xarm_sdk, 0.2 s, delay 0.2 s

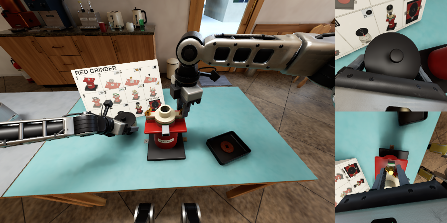R 412 -54 213, 0 0 -100, -92 -38 0, 30. L 458 203 64, 59 -25 -77, -39 -92 0, 103. Base. Head 0 46. Camera 121 0 506, 70 0 -72, 0 -100 0
right.set_servo_cartesian([411.5, -54.1, 212.7, -179.8, -0.1, -67.6])
right.set_gripper_position(235)
left.set_servo_cartesian([458.0, 202.5, 64.3, 180.0, -39.9, -23.2])
left.set_gripper_position(798)
base.move(0.0, 0.0, 0.0)
head.move(0.0, 45.7)

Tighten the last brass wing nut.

right.set_servo_cartesian([411.6, -55.0, 236.7, -179.8, 0.0, -67.4])
left.set_servo_cartesian([458.0, 202.4, 92.3, 179.9, -39.9, -23.2])
left.set_gripper_position(719)
